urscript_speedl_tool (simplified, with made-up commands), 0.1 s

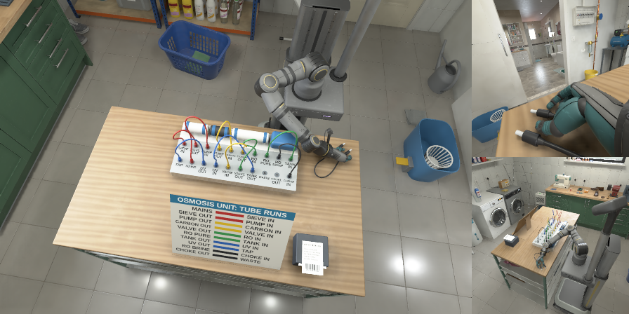R 533 1181 623, 64 59 48, 60 0 -80, 17, tips 14 19 104, 13 60 105, 6 36 62. Base. Camera 1191, 2 89 45, 100 -2 0

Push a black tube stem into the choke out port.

speedl(in_tool([0.000, 0.000, 0.000, 0.00, 0.00, 0.00]), a=5)
rq_move(255)
set_thumb([0.001, 0.064, -0.021])
set_index([0.000, -0.063, -0.019])
set_middle([0.000, 0.000, -0.010])
set_base([0.000, 0.000, 0.00])
